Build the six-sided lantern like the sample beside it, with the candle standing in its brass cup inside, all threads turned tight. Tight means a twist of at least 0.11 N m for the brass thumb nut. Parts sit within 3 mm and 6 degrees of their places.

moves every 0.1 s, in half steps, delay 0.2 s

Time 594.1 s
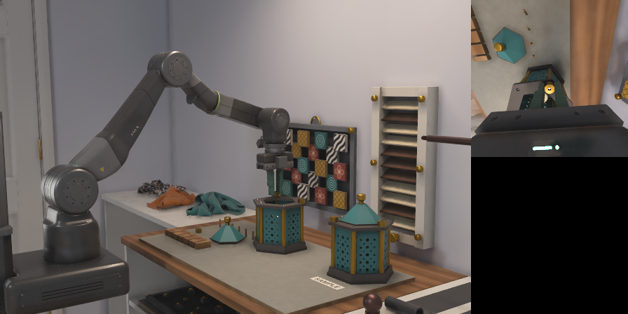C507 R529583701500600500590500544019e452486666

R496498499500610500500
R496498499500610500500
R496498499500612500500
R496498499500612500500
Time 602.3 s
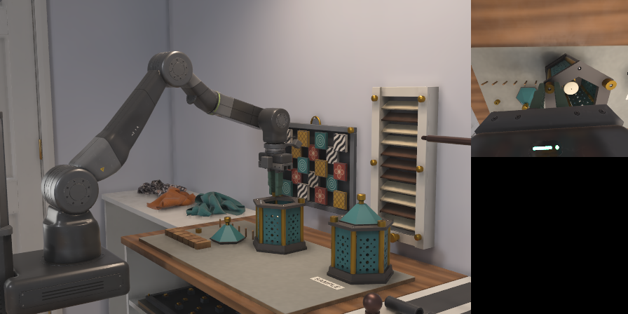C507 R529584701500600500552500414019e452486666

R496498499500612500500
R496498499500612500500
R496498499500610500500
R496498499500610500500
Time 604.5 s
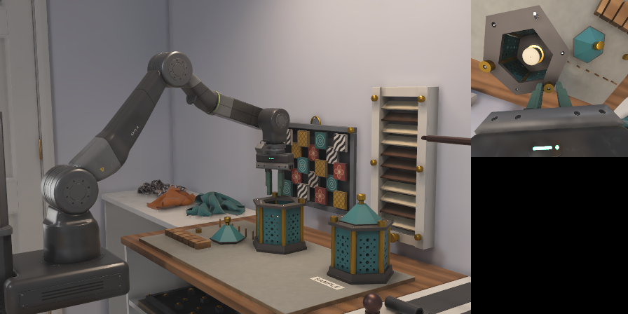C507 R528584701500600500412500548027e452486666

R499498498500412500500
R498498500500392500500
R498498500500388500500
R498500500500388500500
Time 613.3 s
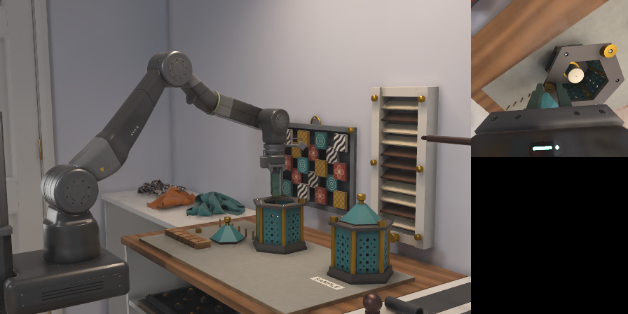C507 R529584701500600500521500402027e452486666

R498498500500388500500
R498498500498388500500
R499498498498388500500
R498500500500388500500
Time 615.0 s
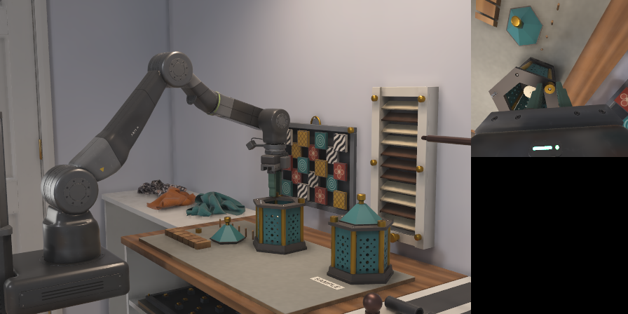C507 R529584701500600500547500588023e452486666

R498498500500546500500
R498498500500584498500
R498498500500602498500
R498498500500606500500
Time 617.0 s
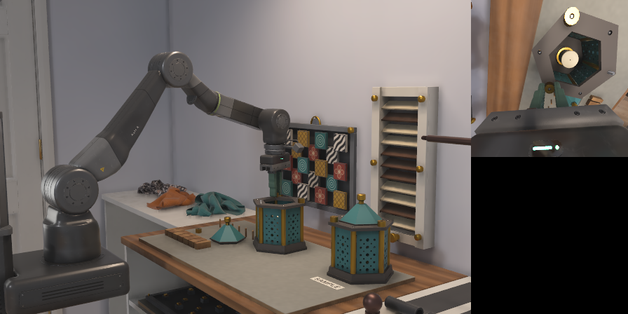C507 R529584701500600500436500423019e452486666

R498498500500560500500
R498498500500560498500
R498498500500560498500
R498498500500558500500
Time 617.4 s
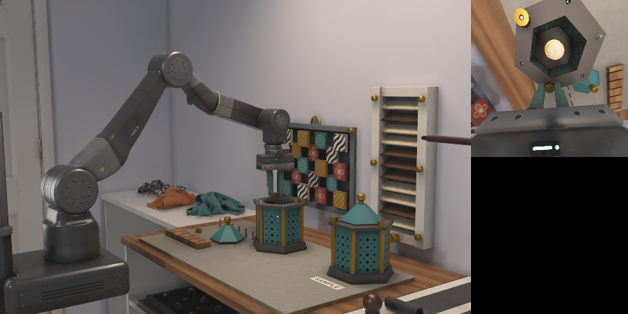C507 R529584701500600500405500468020e452486666

R497498497500558500500
R497498497502554500500
R496498499502532500500
R498498500500512500500
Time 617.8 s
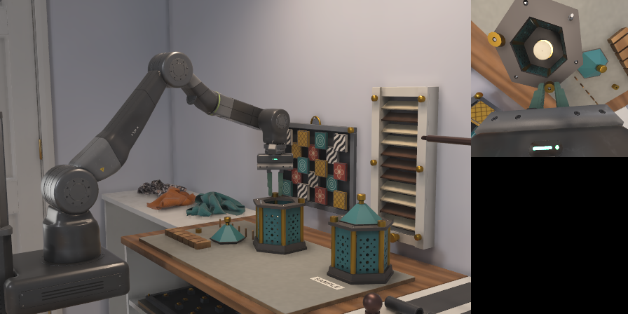C507 R529584701500600499401500513019e452486666

hold
hold
R498498500500502500519
hold
hold
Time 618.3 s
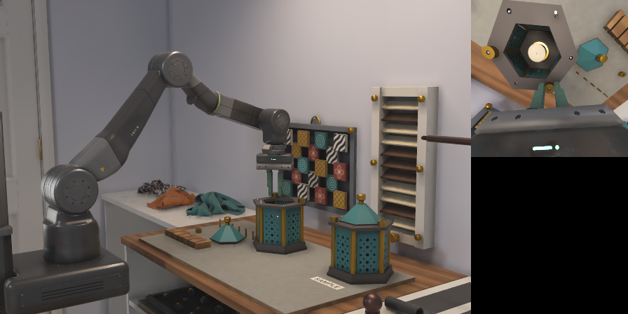C507 R529584701500600500404500526019e452486666

hold
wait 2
R499496498
R499486498
R496474499500498500500
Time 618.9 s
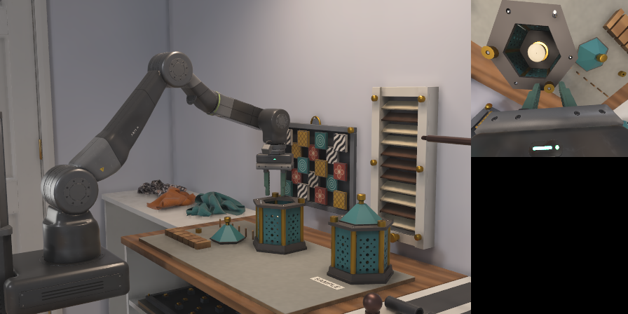C507 R529584701500600500404500527038e452486666

R489466504500488500500
R477466509500472500500
R457480519500446500500
R438500527500422500500
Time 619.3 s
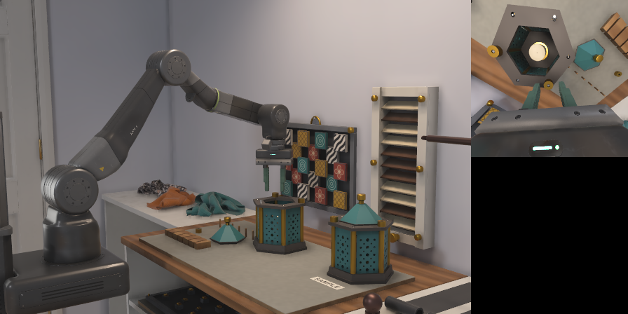C507 R528579701500600500403500523038e450484665

R427516532500406500500
R422526533500398500500
R420532535500396500500
R420536535500396500500
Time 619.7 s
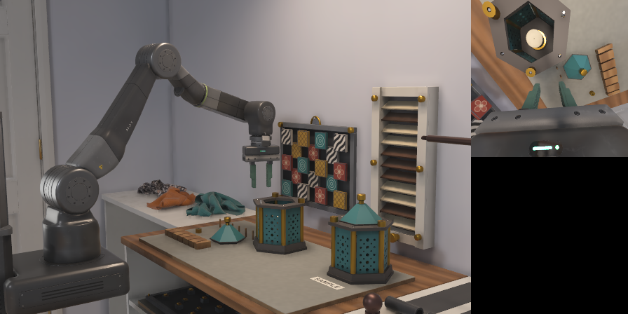C507 R516579707500600500405500469038e443479666

R420538535500396500500
R420540533500396502500
R420544533500396502500
R420546535500396500500
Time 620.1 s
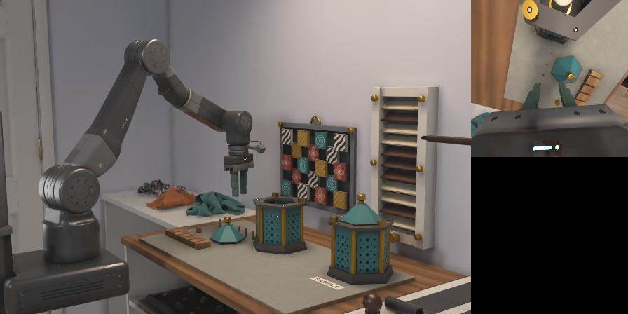C507 R498587715501600500456500410038e435477670

R420548535500396500500
R422548533500398500500
R429546531500406502500
R438542527500418502500
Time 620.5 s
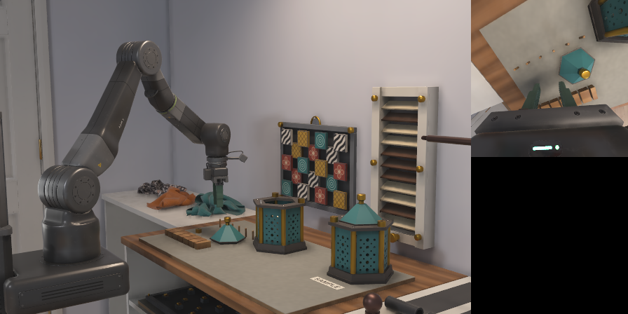C507 R481597723501600499533499406038e428478677

R455538518502440500500
R471534510502460500500
R485526503500480500500
R496518499
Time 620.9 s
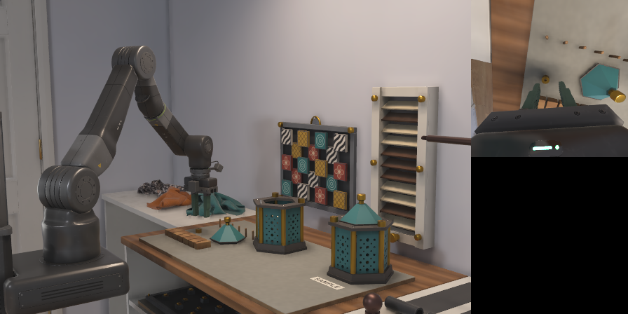C507 R468607729500600500581499442038e424481684

R499506498
hold
hold
hold
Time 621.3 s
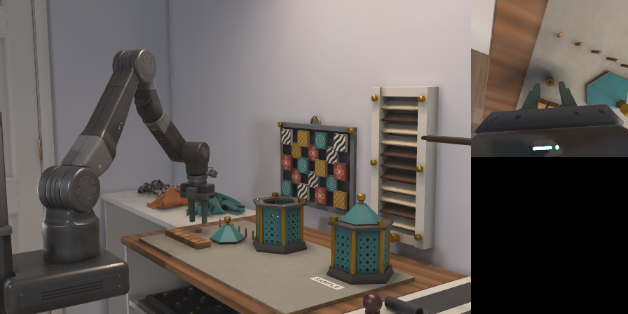C507 R466612730500600500586499449038e424483686

hold
hold
R503498497
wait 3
R497510497500494500500
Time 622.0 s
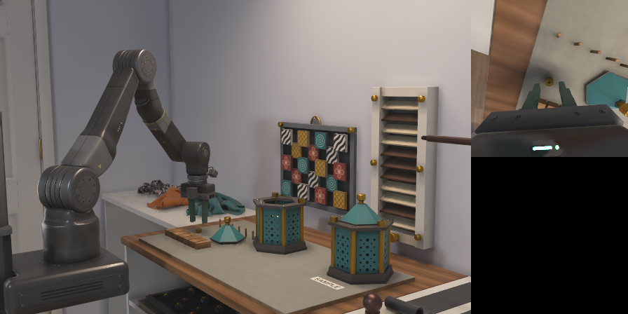C507 R466612730500600500586499449038e424483686

R497520497500490500500
R499528498500492500500
R499530498502496500500
R499524498
R499516498
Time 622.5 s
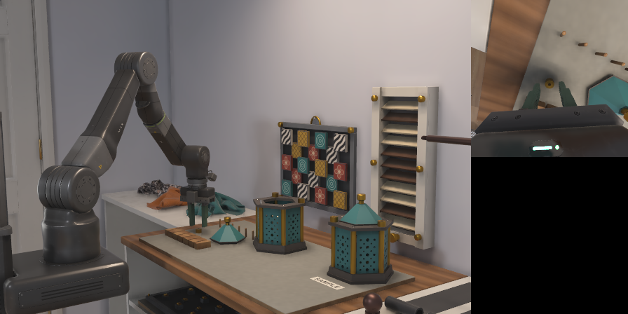C507 R466616730500600499588499453038e425485688

R499506498500500500500
hold
hold
R500498498500500500474
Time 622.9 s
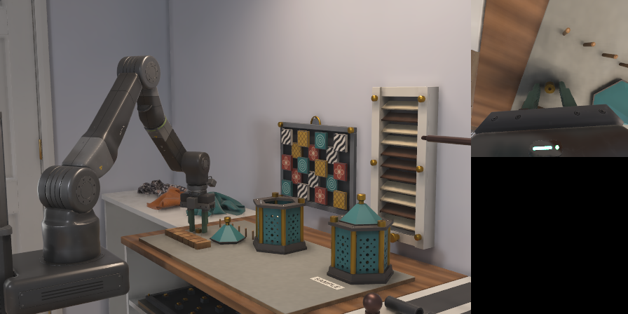C507 R466620730500600500589500454038e426487690

hold
hold
hold
hold
hold
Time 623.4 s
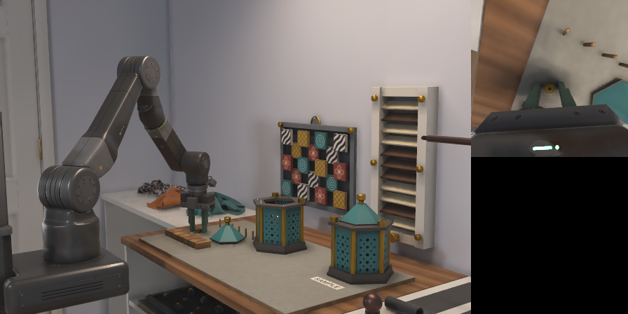C507 R466620730500600500589500454025e426487690

R499496498
R499486498
R501474496500496500500
R512460484500484500500
R526450467500468500500
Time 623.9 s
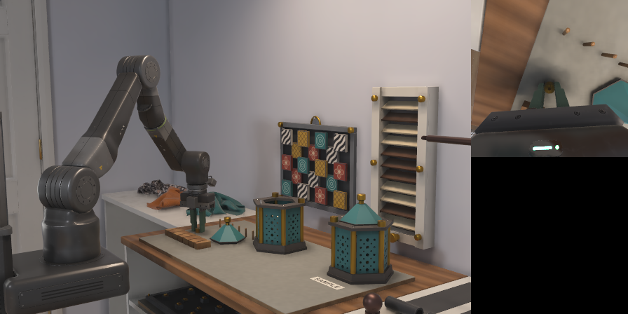C507 R466619730500600500589500454020e426486690

R540442452500448500500
R549440440500434500500
R554444435500430500500
R555446433500426500500
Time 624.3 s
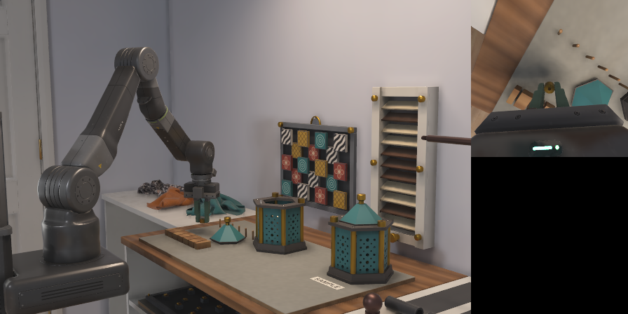C507 R471609724500600500597500477020e426480682

R555448431498424500500
R557450431498424500500
R557452431500424500500
R557452431500422500500
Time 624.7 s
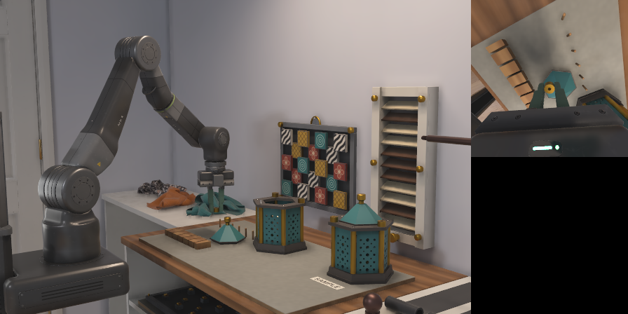C507 R483597709500600500595500532020e429474669

R558454429500422498500
R558454429500422498500
R557456431498422500500
R557458433498422500500
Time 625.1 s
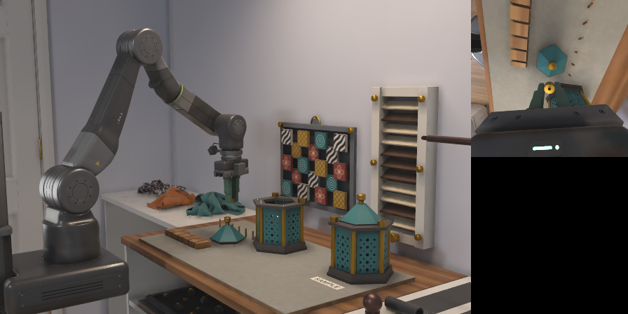C507 R496586694500600500561500579020e432470659

R551464438500430500500
R544472444500438500500
R532486458500452500500
R521500472500468500500
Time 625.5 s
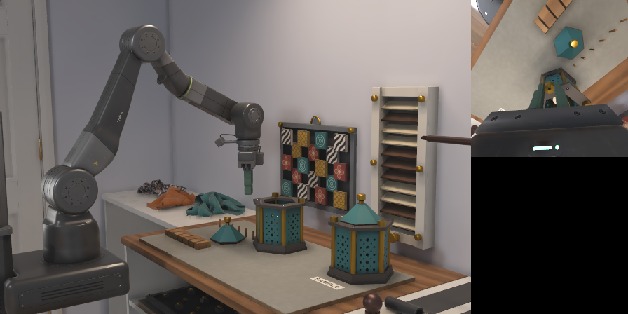C507 R509578679500600500509500600020e436469651

R509508486500484498500
R501512496
R498508500
hold
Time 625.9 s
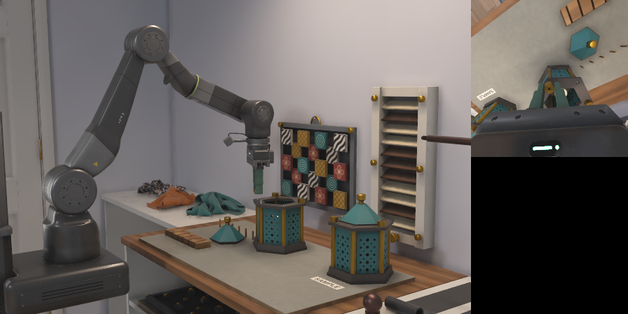C507 R514577673500600500483500599020e439470649

hold
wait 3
R496498501
hold
hold
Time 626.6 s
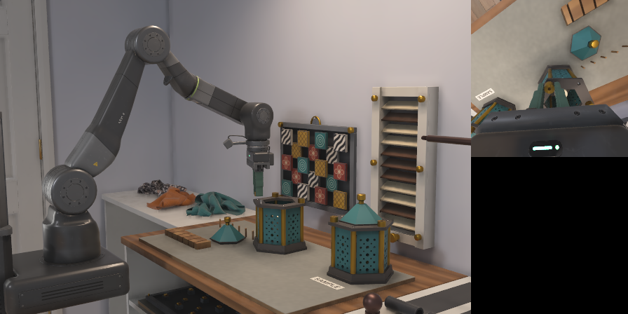C507 R514578673500600500483500599020e439470649

hold
R508504502
R514510501
R510518500
R502520500
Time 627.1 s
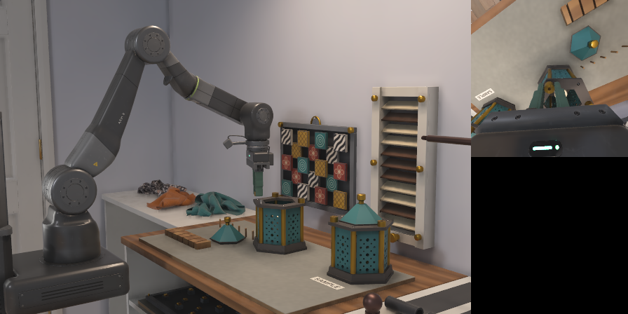C507 R515578673500600500483500599020e440470649

R498516500
R498512500500508500500
R498506500500546500500
R498502500500588500500
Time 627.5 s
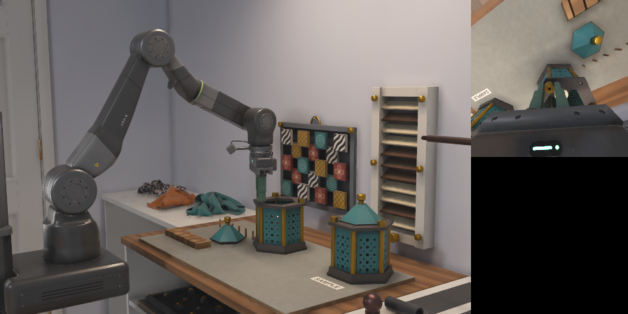C507 R516583673500600500483500599020e442472651

R498500500500608500500
R498500500500610500500
R498500500500610500500
R498500500500610500500
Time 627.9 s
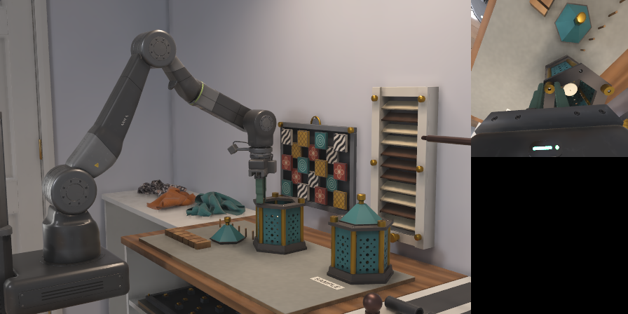C507 R516583673500600500538500593020e443473651

R498500500500612500500
R498500500500612500500
R498500500500610500500
R498500500500610500500
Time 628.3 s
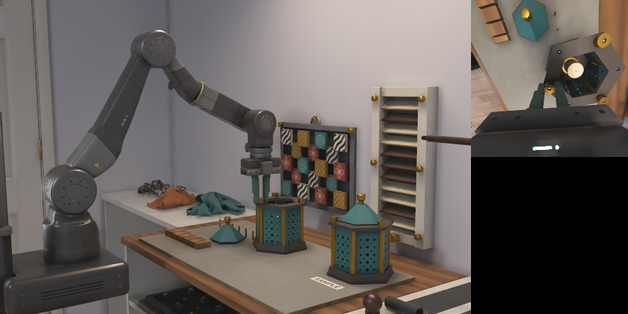C507 R516583673500600500594500533020e443473651

R498500500500612500500
R498500500500612500500
R498500500500612500500
R498500500500610500500
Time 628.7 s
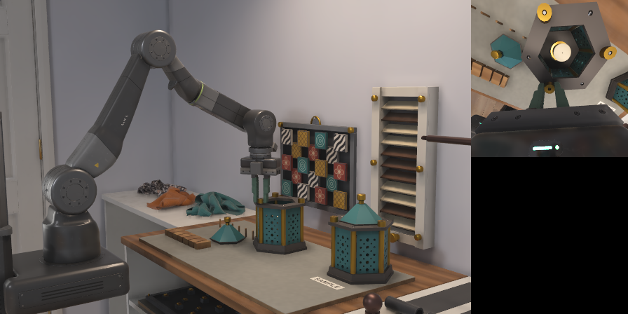C507 R516584673500600500588500452020e443473651

R498500500500610500500
R498500500500612500500
R498500500500612500500
R498500500500610500500
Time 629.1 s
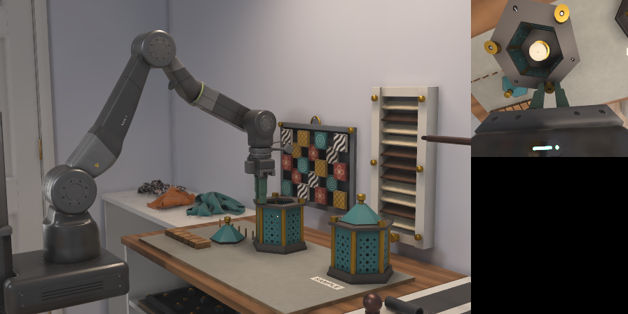C507 R516584673500600500522500402020e443473651

R498500500500610500500
R498500500500612500500
R498500500500612498500
R498500500500612498500
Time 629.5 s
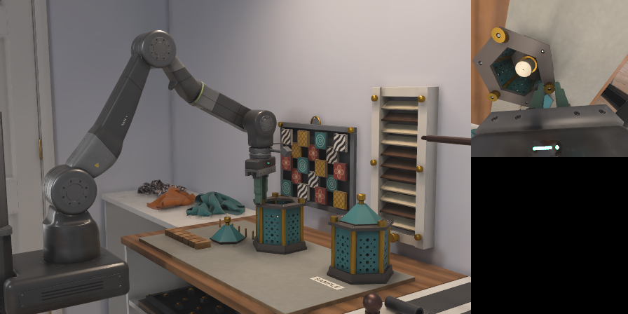C507 R516584673500600500442500419020e443473651

R498500500500610500500
R498500500500610500500
R498500500500612500500
R498500500500604500500
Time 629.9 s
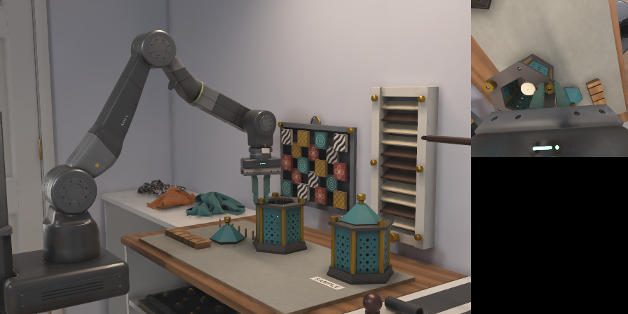C507 R516584673500600500401500490020e443473651

R498500500500564500500
R498500500500522500500
hold
hold
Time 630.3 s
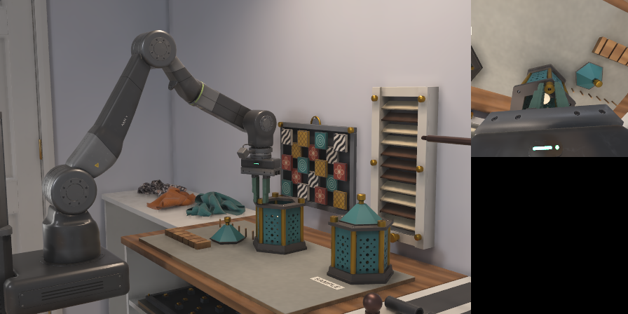C507 R516584673500600500417500556020e443473651

R498500500500500500510
R498500500500500500507
hold
hold
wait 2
